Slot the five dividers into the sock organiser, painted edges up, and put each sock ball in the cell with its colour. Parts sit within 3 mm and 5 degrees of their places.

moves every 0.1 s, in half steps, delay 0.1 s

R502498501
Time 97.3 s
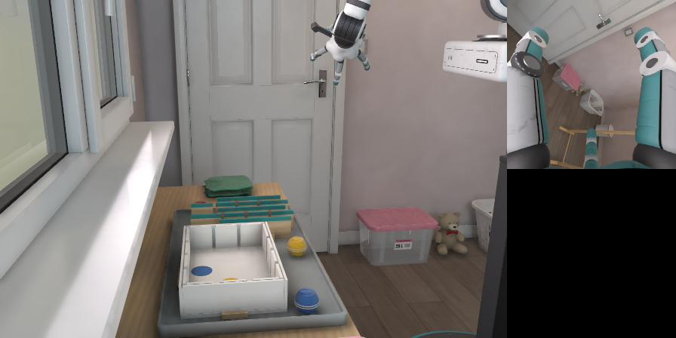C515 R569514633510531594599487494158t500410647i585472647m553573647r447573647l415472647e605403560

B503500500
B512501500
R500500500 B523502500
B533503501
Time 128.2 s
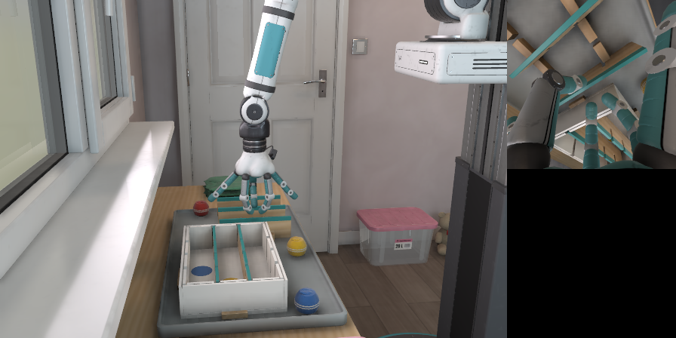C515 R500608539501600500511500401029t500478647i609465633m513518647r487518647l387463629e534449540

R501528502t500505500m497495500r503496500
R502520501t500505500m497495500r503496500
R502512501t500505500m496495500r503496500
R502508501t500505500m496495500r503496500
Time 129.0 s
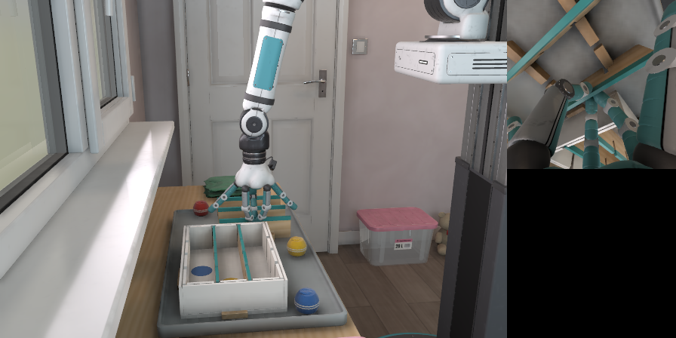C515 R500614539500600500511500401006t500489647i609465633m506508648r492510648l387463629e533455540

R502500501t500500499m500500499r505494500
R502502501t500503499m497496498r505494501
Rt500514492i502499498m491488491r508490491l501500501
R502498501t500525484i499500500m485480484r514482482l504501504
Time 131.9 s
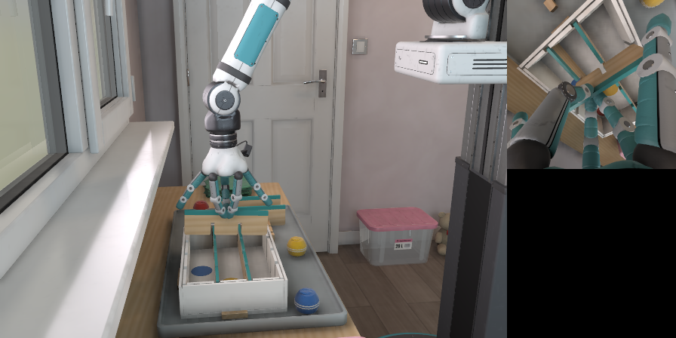C515 R484594500502600499511499401001t500491647i600468640m504507649r494507648l394465635e539448518

Ri506498495
hold
hold
Ri506498495
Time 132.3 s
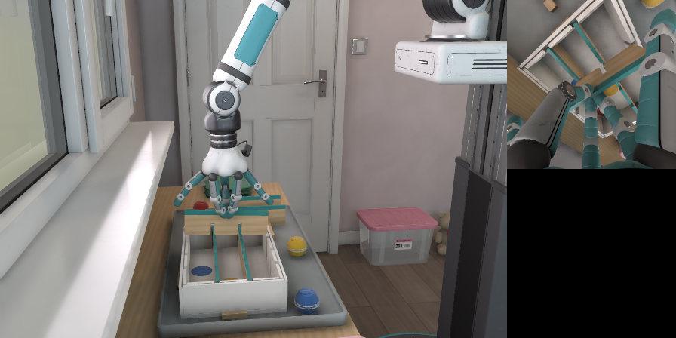C515 R484594500502600499511499401001t500491647i603467638m504507649r494507648l389464629e539448518

Ri506498495
hold
Ri506498495
Ri506498495
Ri506498495
Ri506498495
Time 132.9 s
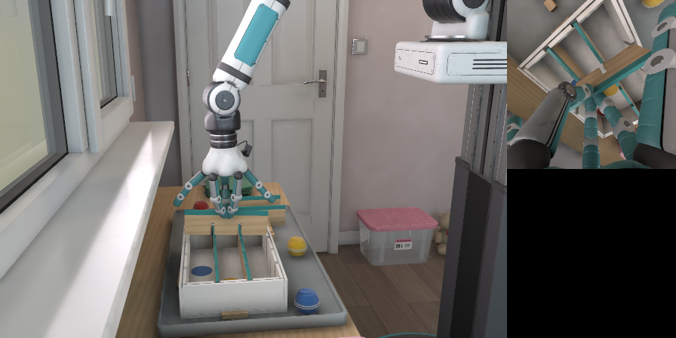C515 R484594500502600499511499401001t500491647i609465633m504507649r494507648l389464629e539448518

hold
hold
R503500503494498493500
R503504503489498488500
R501508502492498492500
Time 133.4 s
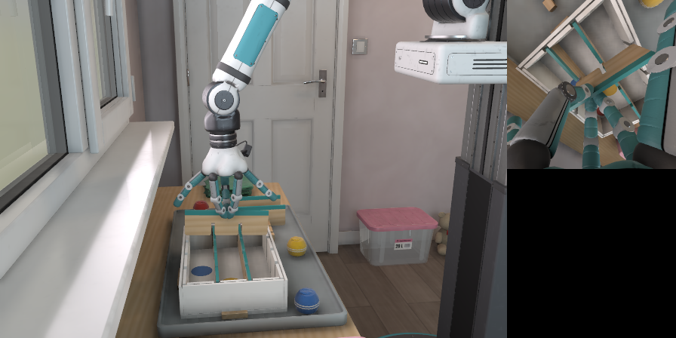C515 R484595500506600496511496401001t500491647i611464631m504507649r494507648l389464629e537450520

R501508502497500497500
R502510501
R502514501
R502516501
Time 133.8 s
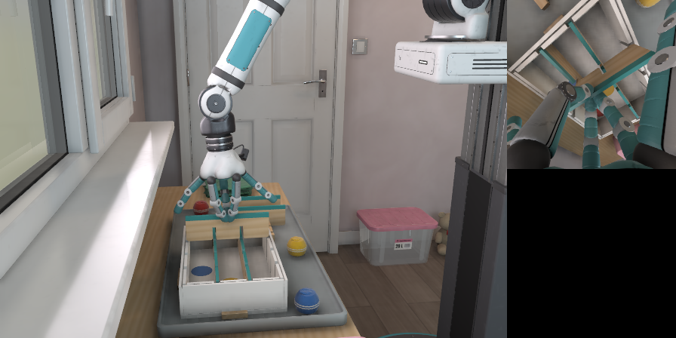C515 R484597500509599494511493401001t500491647i611464631m504507649r494507648l389464629e536453520

R502518501
R503522503
R502522501
R502520501
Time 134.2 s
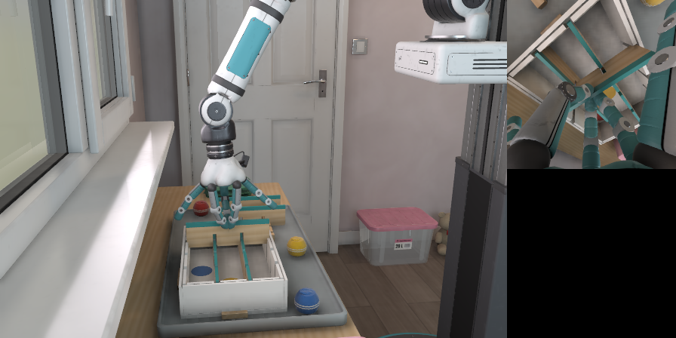C515 R484602500509599494511493401001t500491647i611464631m504507649r494507648l389464629e535456520

R501516502
R501518502
R502522501
R502524501
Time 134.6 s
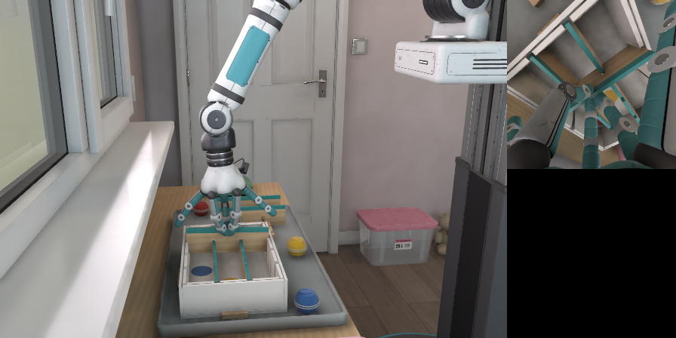C515 R484606500509599494511493401001t500491647i611464631m504507649r494507648l389464629e535460520

R501522502
R503518503
R503514503
R502508501
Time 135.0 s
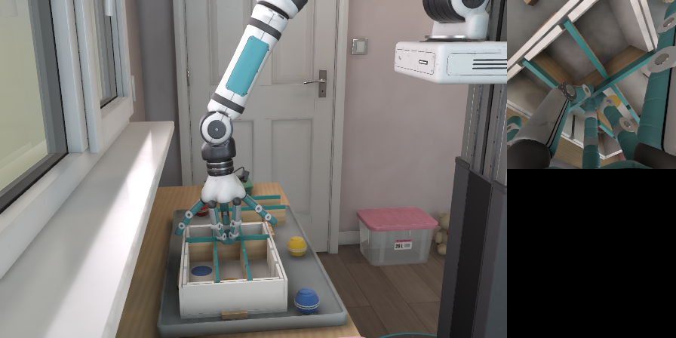C515 R484611500509599494511493401001t500491647i611464631m504507649r494507648l389464629e534464520

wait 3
Rt500523484i504499496m485478482r513484487
R502496501t500508495i501500499m496492495r504494496
Rt500499500i500500501m502500499r499500500
Rm502501499r498500500
